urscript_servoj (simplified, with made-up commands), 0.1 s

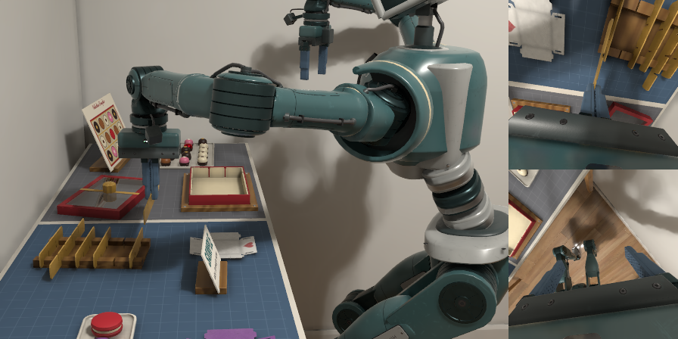R joints 141 53 -111 114 -55 98 -122, 352 -222 249, 0 0 -100, 0 -100 0, 110. L joints 119 69 -118 103 -81 88 -30, 431 379 84, -1 1 -100, 87 49 0, 1. Torso joints 258. Base. Camera -235 1248 467, 44 -85 -30, -89 -46 2
right: servoj([2.4614, 0.9236, -1.9324, 1.9957, -0.9526, 1.7046, -2.1254])
right: rq_move(0)
left: servoj([2.0694, 1.2118, -2.0599, 1.7919, -1.4128, 1.5281, -0.5268])
left: rq_move(253)
set_torso([0.258])
set_base([0.000, 0.000, 0.0000])

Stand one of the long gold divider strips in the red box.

left: servoj([2.0335, 1.1078, -2.0255, 1.8356, -1.3840, 1.4950, -0.3751])
left: rq_move(255)
set_base([0.000, 0.000, 0.0001])
